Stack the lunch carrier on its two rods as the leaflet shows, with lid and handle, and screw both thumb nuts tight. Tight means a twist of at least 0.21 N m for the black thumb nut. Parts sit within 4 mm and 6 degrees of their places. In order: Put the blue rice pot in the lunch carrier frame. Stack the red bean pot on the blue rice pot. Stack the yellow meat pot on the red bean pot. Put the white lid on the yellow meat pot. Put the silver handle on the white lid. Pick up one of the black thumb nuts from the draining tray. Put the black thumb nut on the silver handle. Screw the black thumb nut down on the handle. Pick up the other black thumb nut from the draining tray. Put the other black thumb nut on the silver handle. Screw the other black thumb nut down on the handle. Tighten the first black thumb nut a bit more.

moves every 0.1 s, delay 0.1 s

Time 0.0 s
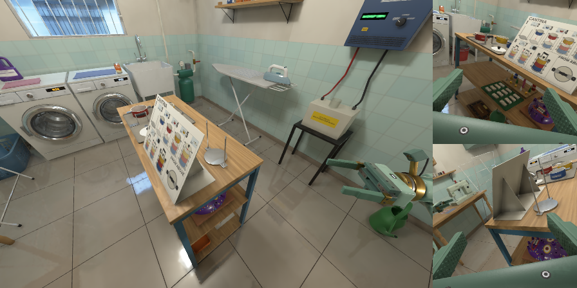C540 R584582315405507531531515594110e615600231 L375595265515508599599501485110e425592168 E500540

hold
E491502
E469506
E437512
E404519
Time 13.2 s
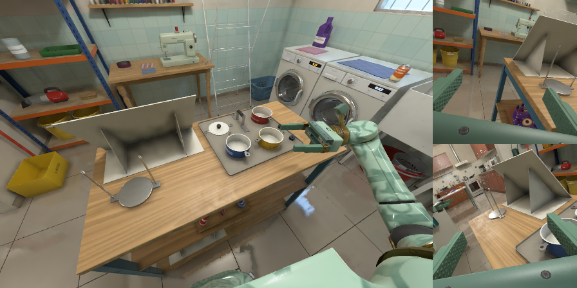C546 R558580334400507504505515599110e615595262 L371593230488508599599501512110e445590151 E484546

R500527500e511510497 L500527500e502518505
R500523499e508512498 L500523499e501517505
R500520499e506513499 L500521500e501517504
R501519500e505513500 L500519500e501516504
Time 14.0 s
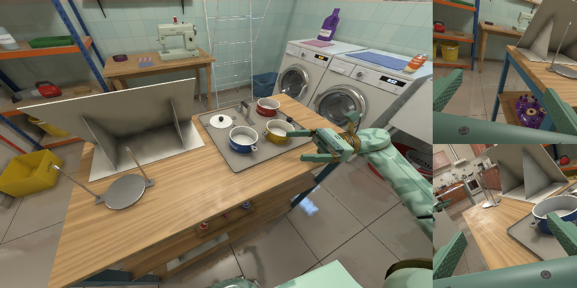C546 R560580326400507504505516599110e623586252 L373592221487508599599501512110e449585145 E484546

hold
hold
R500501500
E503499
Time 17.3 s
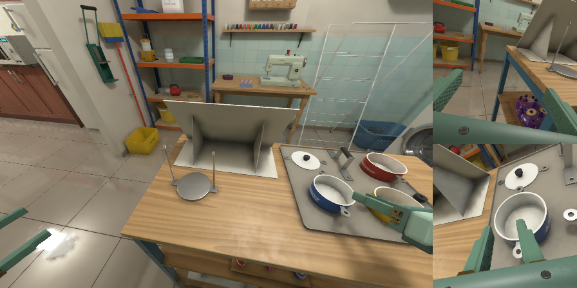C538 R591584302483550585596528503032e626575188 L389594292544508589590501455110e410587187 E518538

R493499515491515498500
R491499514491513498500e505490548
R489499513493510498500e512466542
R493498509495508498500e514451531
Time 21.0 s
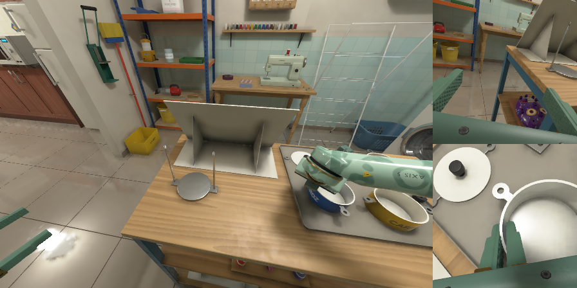C538 R586605328543581540569500427006e613537260 L389595292544508589589501455110e410588187 E518538

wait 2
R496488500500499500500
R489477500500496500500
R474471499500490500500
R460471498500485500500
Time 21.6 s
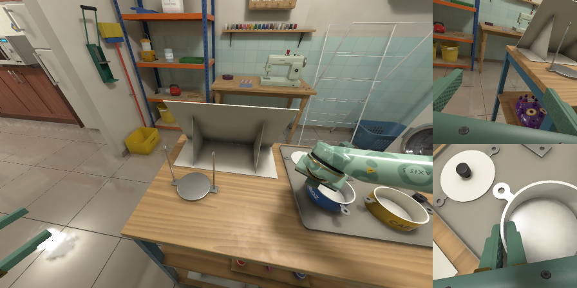C538 R583599328541581542572500430009e612532260 L389595292544508589589501455110e410588187 E518538

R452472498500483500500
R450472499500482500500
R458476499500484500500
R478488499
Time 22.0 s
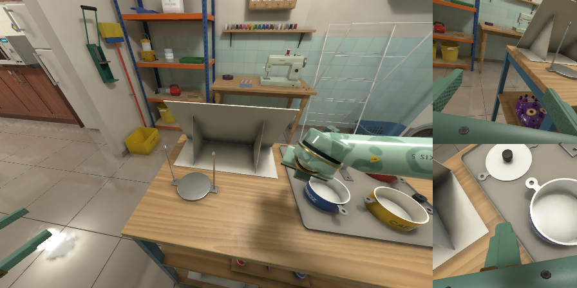C538 R565588328530581551586500448000e608527263 L389595292544508589589501455110e410588187 E518538

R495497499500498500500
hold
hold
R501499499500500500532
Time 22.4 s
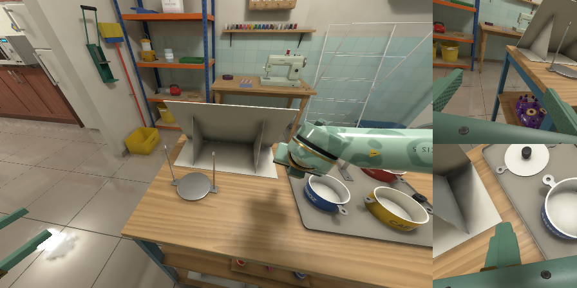C538 R560585328527581553589500455000e606525264 L389595292544508589589501455110e410588187 E518538

R509499495
R520499490500499500500
R530499486500498500500
R534499484500498500500
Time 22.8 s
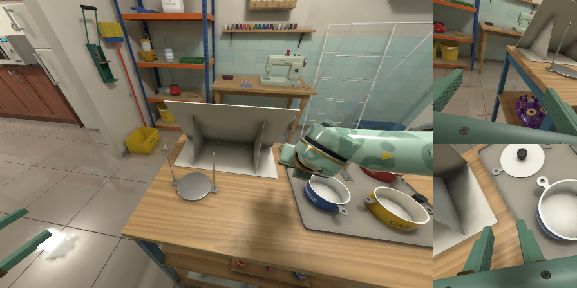C538 R564585325526581553590500455032e610525261 L389595292544508589589501455110e410588187 E518538

R528499486
R520499490500499500500
R511499495
R505499497
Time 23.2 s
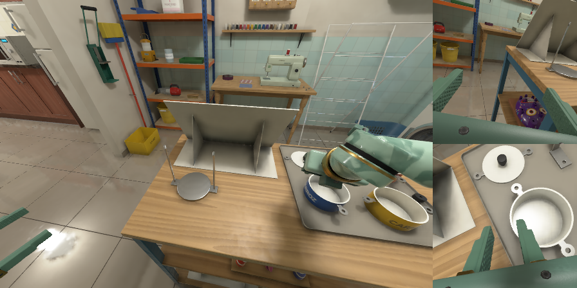C538 R575585320525581554591500458032e620527250 L389595292544508589589501455110e410588187 E518538

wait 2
R500500500
hold
R500501501
R502509504
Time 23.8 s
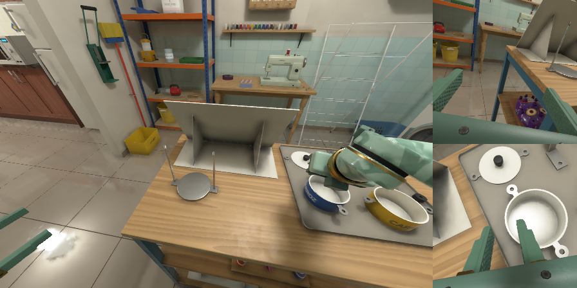C538 R577585319525581554591500458032e620527248 L389595292544508589589501455110e410588187 E518538

R504518508
R505525511
R505528512
R504527509
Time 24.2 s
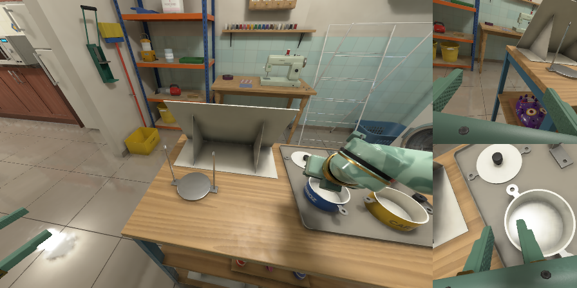C538 R578593323525581553591500458032e620533251 L389595292544508589589501455110e410588187 E518538

R502523506e498511505
R501520504
R501517502
R501510501
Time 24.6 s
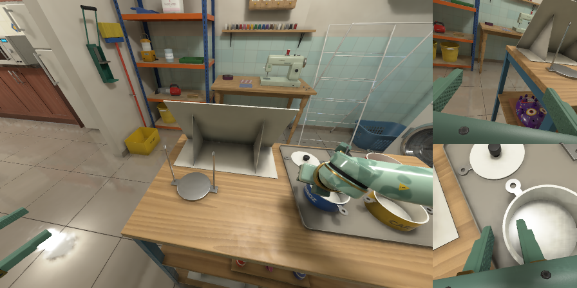C538 R579602326525581553591500458032e619537253 L389595292544508589589501455110e410588187 E518538

hold
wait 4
R500499499
hold
hold
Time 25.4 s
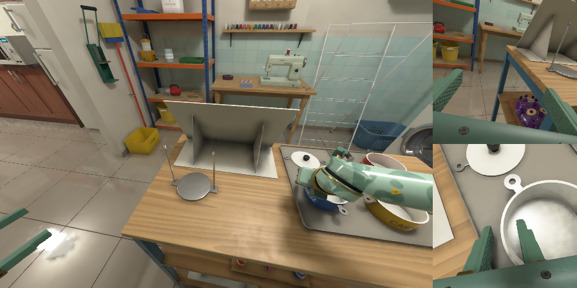C538 R580605326525581554591500458032e619539253 L389595292544508589589501455110e410588187 E518538

hold
R500499500500500500468
hold
hold
hold
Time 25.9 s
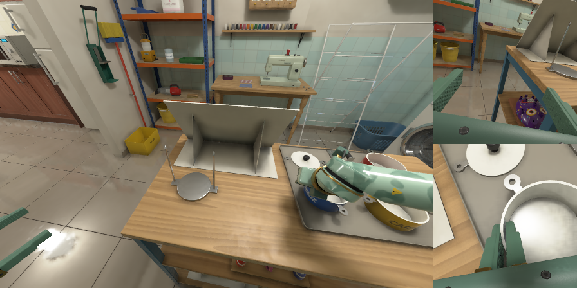C538 R580605326525581553591500458006e619538253 L389595292544508589589501455110e410588187 E518538

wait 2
R497489499500499500500
R491478499500496500500
R476472499500491500500
R463470498500487500500
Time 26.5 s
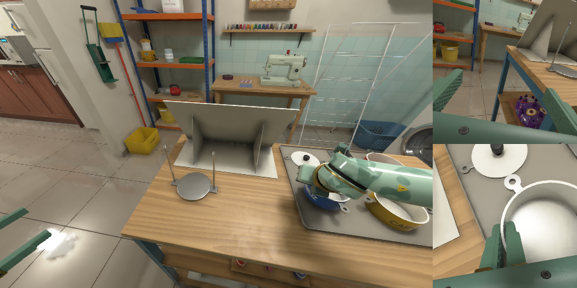C538 R577599326522581555592501462006e619535253 L389595292544508589589501455110e410588187 E518538

R456470498500484499500
R454471498500483499500e486481512
R453472498500483500500e485481512
R453471497500483500500
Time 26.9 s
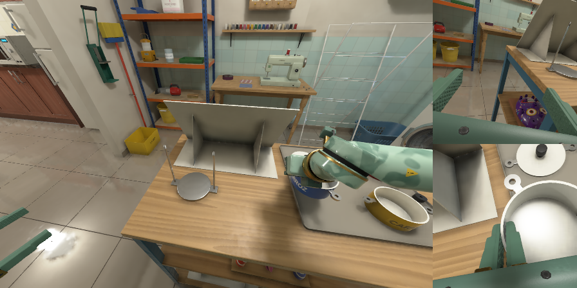C538 R560588325511581558598500481006e615529257 L389595292544508589589501455110e410588187 E518538

R453471497500483500500
R453471497500483500500
R453471497500483500500
R453472497500483500500
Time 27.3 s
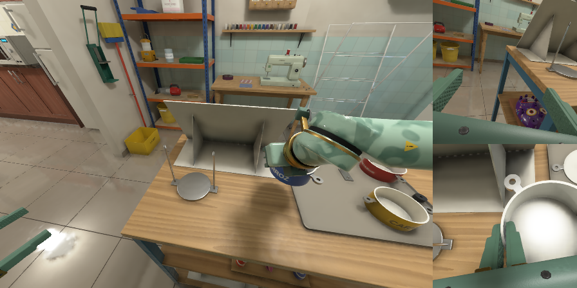C538 R537574324495581559600500510006e605521264 L389595292544508589590501455110e410588187 E518538

R454472497500483500500
R454471497500483501500
R453471496501483501500
R453473496501483500500
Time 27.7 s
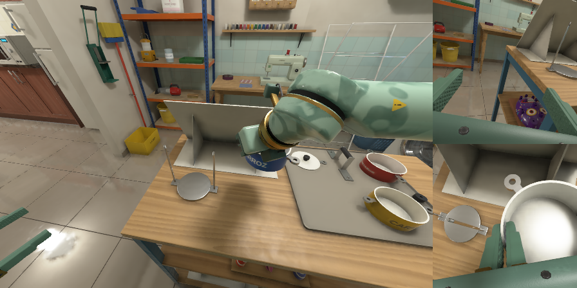C538 R520564323482581555595500532006e597517268 L389595292544508589590501455110e410588187 E518538

R452477496501482500500
R452481496500482500500
R452488495500482500500
R451495495501482500500
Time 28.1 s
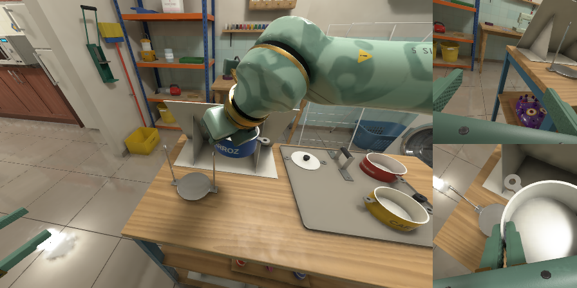C538 R496553321466581548581500558006e582514274 L389595292544508589590501455110e410588187 E518538

R452503496501482501500
R456509496500484501500
R467510496500488500500
R478509497501492500500
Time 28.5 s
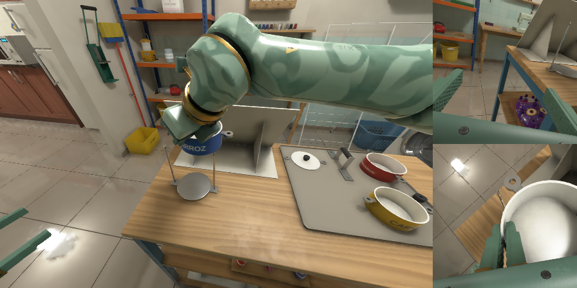C538 R476555320455581537564500577006e569518279 L389595292544508589590501455110e410588187 E518538

R489506499501495501500
R495503500
hold
R500499499500500499500
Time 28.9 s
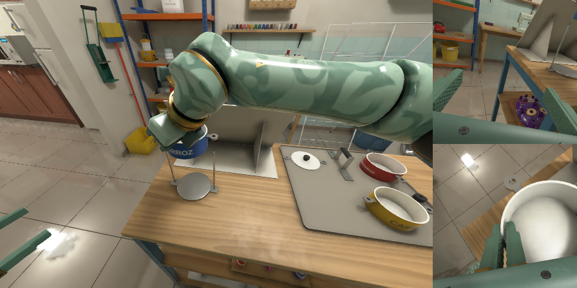C538 R472557320452580535559500581006e567520280 L389595292544508589589501455110e410588187 E518538

hold
hold
hold
R501510500500500499500
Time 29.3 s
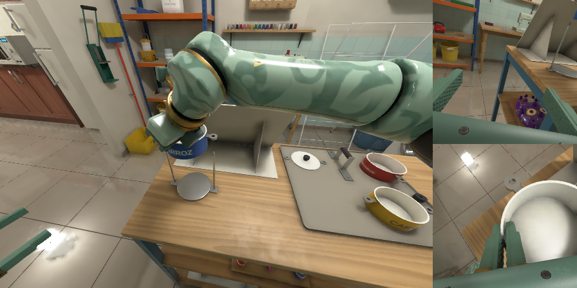C538 R472557319453581535559500581006e566520280 L389595292544508589589501455110e410588187 E518538

R501521500
R501522500499500499500
R501517499
R500511499
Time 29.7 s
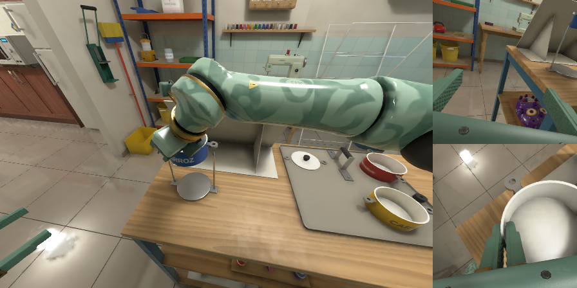C538 R472565320454582534559500581006e567523281 L389595292544508589589501455110e410588187 E518538

R500505499
R500501500
hold
hold
hold
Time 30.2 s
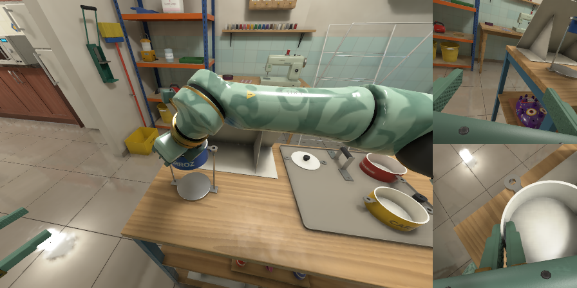C538 R472568320454582534559500581006e567525282 L389595292544508589589501455110e410588187 E518538

R501502500
R501506500501499500500
R501509500
R500511499
R500518499
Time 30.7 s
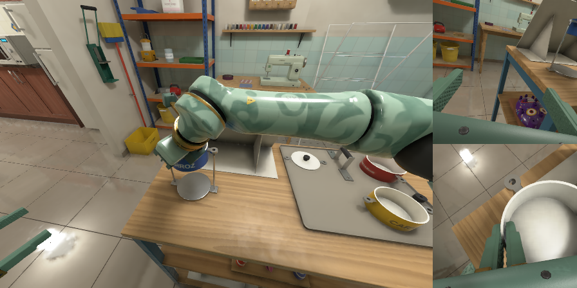C538 R472570320453582534558500581006e567527282 L389595292544508589589501455110e410588187 E518538

R500525499
R500533498
R500536499499500499500
R500535499
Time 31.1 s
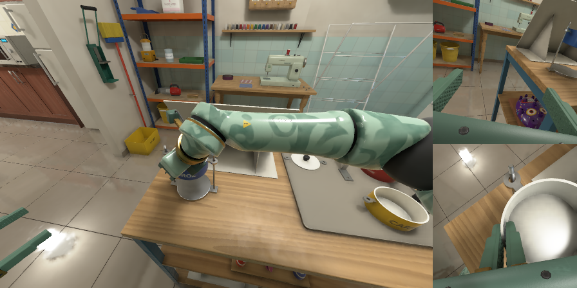C538 R472583320453582534558500581006e567535283 L389595292544508589589501455110e410588187 E518538

R500533499
R500531499
R500528499e499514500
R500521499e498510500
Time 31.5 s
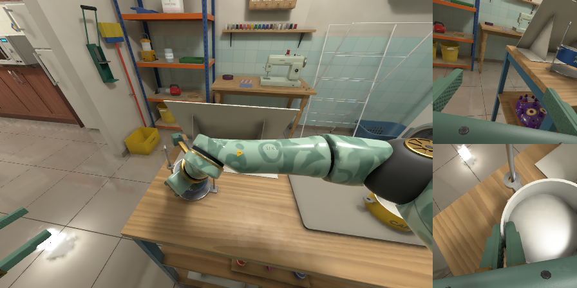C538 R472596320454582534559500581006e567541284 L389595292544508589589501455110e410588187 E518538

R500514499e499507500
R500507499
hold
hold
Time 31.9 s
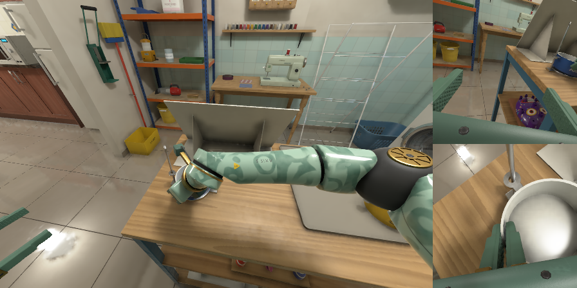C538 R472603320454582534559499581006e566544284 L389595292544508589589501455110e410588187 E518538

R500501499500500501517
hold
hold
hold
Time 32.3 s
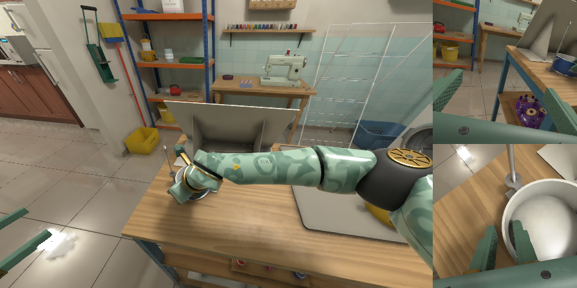C538 R472603320454582534559500581023e566545284 L389595292544508589589501455110e410588187 E518538

hold
hold
R501487500
R503474498500500500510
R513465491
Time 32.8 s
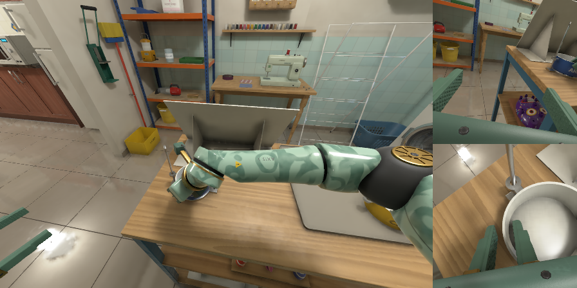C538 R472599320453582534559500581023e566544284 L389595292544508589589501455110e410588187 E518538

R524463483
R532464479
R537466479500502500500
R543472485500505499500
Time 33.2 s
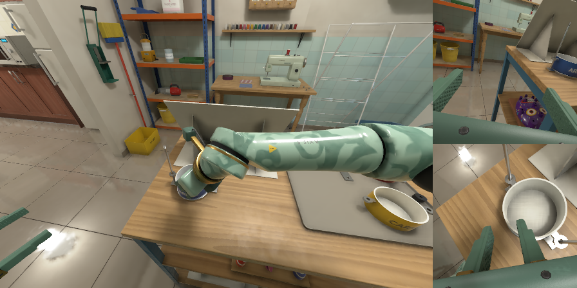C538 R483584312453581535559500580033e577534281 L389595292544508589589501455110e410588187 E518538

R549479492500508499500
R554487501501512500500
R556495509501515500500
R556500515501517500500e535497476
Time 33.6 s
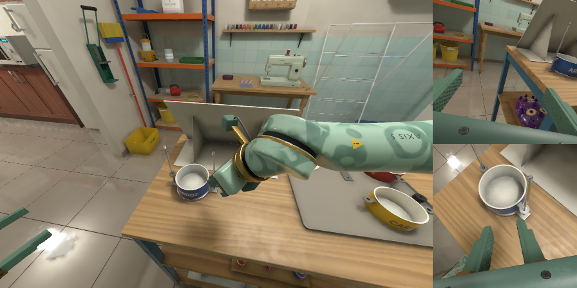C538 R504576310459581542570499571033e595527273 L389595292544508589589501455110e410588187 E518538

R556503517501518500500
R556503518502518499500
R556504518502518499500
R556504517502518500500
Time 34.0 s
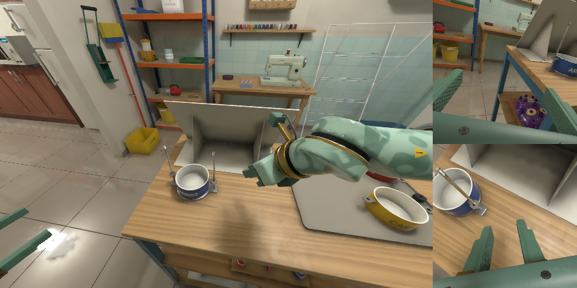C538 R531577318473579554588497548033e612528260 L389595292544508589589501455110e410588187 E518538

R557504517502518500500
R557503517501518500500e518502478
R556503517501518500500e515501480
R556503516502518500500
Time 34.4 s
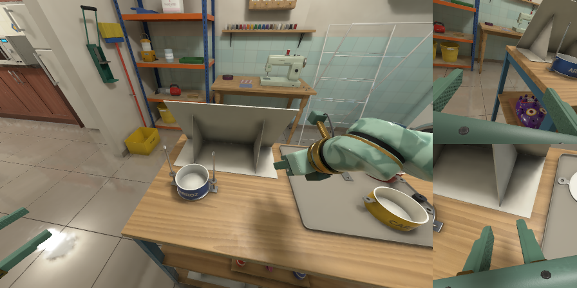C538 R552579325486578561596497526033e619530252 L389595292544508589589501455110e410588187 E518538

R556503516502518499500
R556503516502518499500
R556503516502518500500
R556503515502518500500
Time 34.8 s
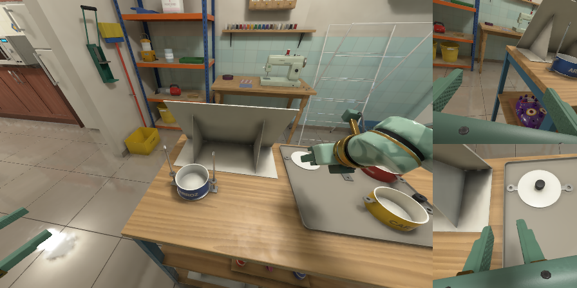C538 R577580331502576564600497500033e624532244 L389595292544508589589501455110e410588187 E518538

R556503515502518500500e504502493
R555503515502518500500e501501498
R555503515502518499500
R555503515502518499500
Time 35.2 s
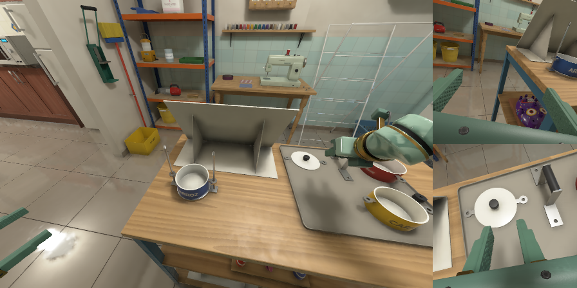C538 R604582339521575563595498470033e626534241 L389595292544508589589501455110e410588187 E518538

R555503515502518500500
R555503514502518500500
R554502514502518500500
R553502514502517500500
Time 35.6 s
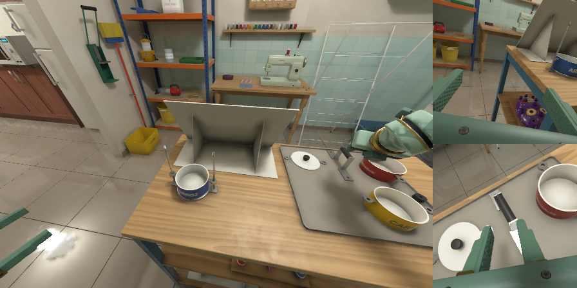C538 R625583344535574558586499449033e626536243 L389595292544508589589501455110e410588187 E518538

R549502513502516499500
R538502510502513499500
R525501507502509499500
R513500504
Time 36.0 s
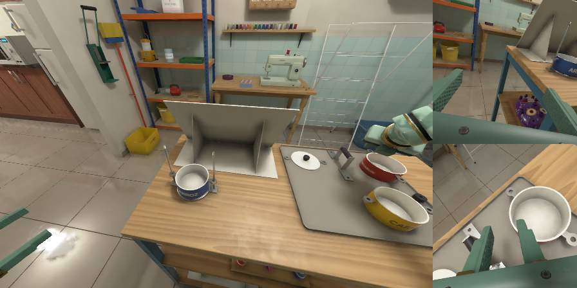C538 R645584349548572550572501431033e622539250 L389595292544508589589501455110e410588187 E518538

R505499502501502500500
R501499501
hold
hold
hold
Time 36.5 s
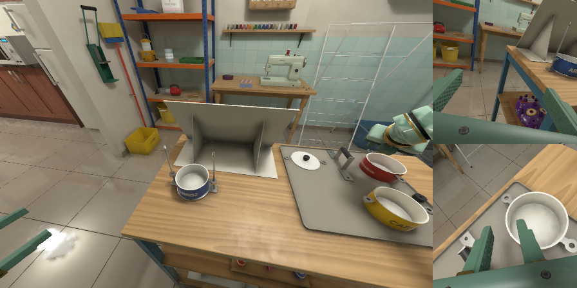C538 R647585349549572550571501429033e621540250 L389595292544508589589501455110e410588187 E518538

hold
R504507504
R509516509
R513524512
R513527512
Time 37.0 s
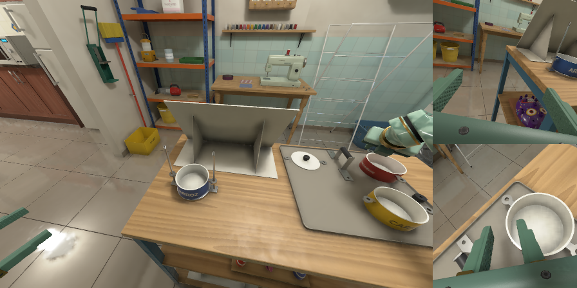C538 R650591353549572550571501429033e618543254 L389595292544508589589501455110e410588187 E518538

R510526509
R506522506
R504520503
R502517502
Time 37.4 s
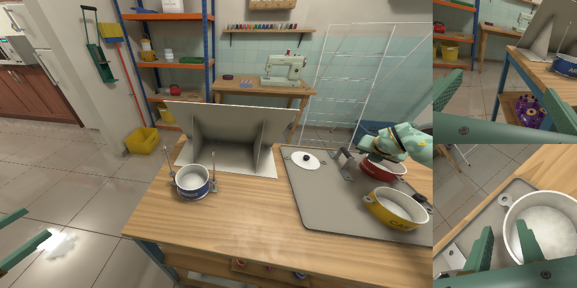C538 R654601356549572550571501429033e614550259 L389595292544508589589501455110e410588187 E518538

R501510501500500500500
hold
hold
hold
R500499499500500500468
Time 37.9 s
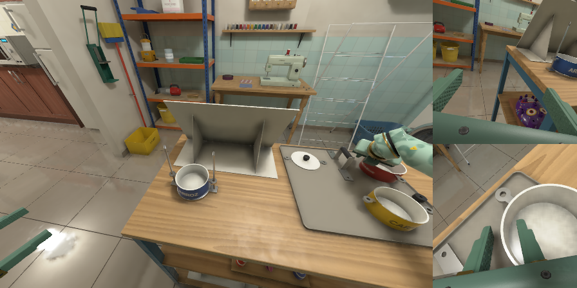C538 R654604356549572550571501429033e613552259 L389595292544508589589501455110e410588187 E518538

hold
hold
hold
hold
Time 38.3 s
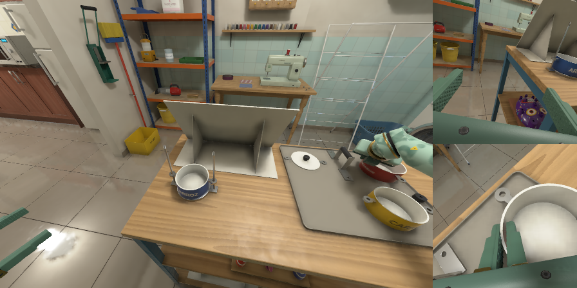C538 R654603356548572550571501429007e614551259 L389595292544508589589501455110e410588187 E518538

hold
R499488500
R496475499500499499500e506483496
R486464497500497499500
R474460495500494500500
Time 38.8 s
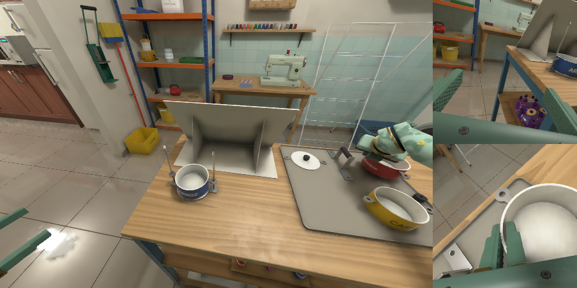C538 R652597356548572550571501430007e615548258 L389595292544508589589501455110e410587187 E518538

R464461494500491500500
R458465493499490500500
R456467492499490500500
R455468492500490500500
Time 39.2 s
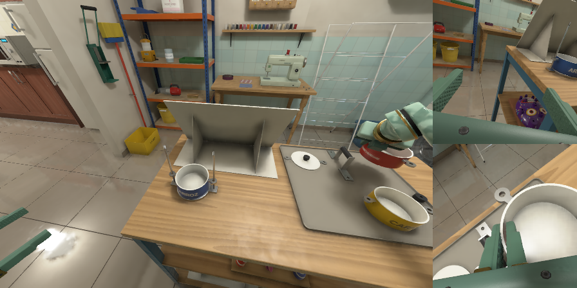C538 R636581353542572556580501440007e620538252 L389595292544508589589501455110e410588187 E518538

R455468492500489500500
R455468492499489500500
R455468492499489501500
R454468492500489500500
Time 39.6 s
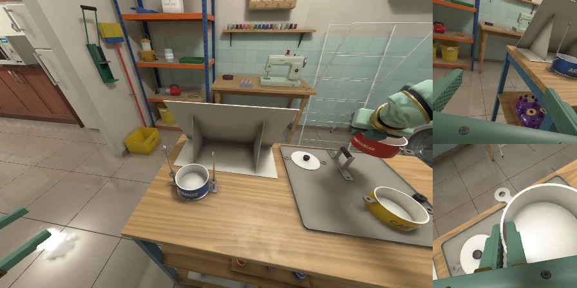C538 R617568350533572561588500453007e622531248 L389595292544508589589501455110e410588187 E518538

R454468492500490500500e495479499
R455467492500490500500
R454467492500489500500
R454468492500489500500
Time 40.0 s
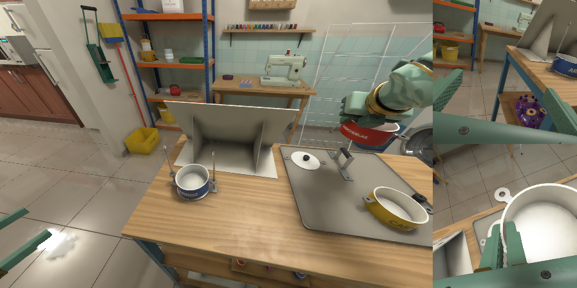C538 R596553346522572566595501468007e619521248 L389595292544508589589501455110e410588187 E518538

R454468492500489500500
R454468492500489500500
R455468492500489500500
R455468491499490500500
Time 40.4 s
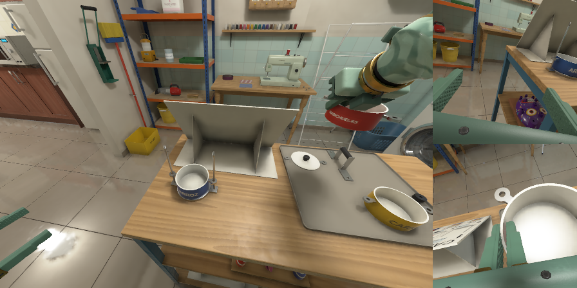C538 R578541344512572569598501482007e616516250 L389595292544508589589501455110e410588187 E518538

R455468491500490500500
R454469491500489500500
R453473490500489500500
R451477490500489500500
